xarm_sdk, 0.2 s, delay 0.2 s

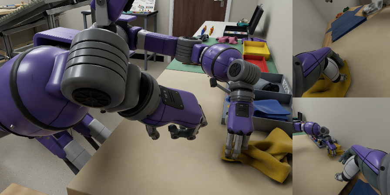R 465 -418 203, -14 40 -90, 86 50 9, 40, tips 15 19 125, 24 74 125, 6 74 125, -10 40 66. L 589 -188 21, 0 -3 -100, -11 99 -2, 27, tips 15 -25 124, 23 -68 125, 6 -68 125, -10 -40 66. Base. Camera 544 -778 455, -30 84 -45, 94 33 0
right.set_servo_cartesian([464.5, -417.8, 202.8, 174.6, -24.8, 122.1])
right.set_gripper_position(358)
right.move_thumb(15.0, 19.0, 124.7)
right.move_index(23.9, 74.4, 125.5)
right.move_middle(6.2, 74.4, 125.1)
right.move_ring(-9.8, 40.0, 65.9)
left.set_servo_cartesian([588.8, -187.7, 21.0, -178.6, -0.3, -173.9])
left.set_gripper_position(242)
left.move_thumb(15.1, -25.5, 124.4)
left.move_index(23.3, -67.9, 125.3)
left.move_middle(6.1, -67.6, 124.9)
left.move_ring(-9.9, -40.0, 66.4)
base.move(0.0, 0.0, 0.0)

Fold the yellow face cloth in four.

right.set_servo_cartesian([464.7, -417.8, 202.8, 174.5, -24.8, 122.1])
right.set_gripper_position(361)
right.move_thumb(15.1, 19.1, 124.7)
right.move_index(23.9, 74.3, 125.5)
right.move_middle(6.3, 75.0, 125.2)
right.move_ring(-9.8, 40.0, 66.0)
left.set_servo_cartesian([588.9, -187.7, 14.8, -178.6, -0.2, -173.8])
left.set_gripper_position(243)
left.move_thumb(15.4, -25.8, 123.9)
left.move_index(24.3, -67.9, 125.2)
left.move_middle(6.1, -67.0, 124.9)
left.move_ring(-9.9, -40.0, 65.8)
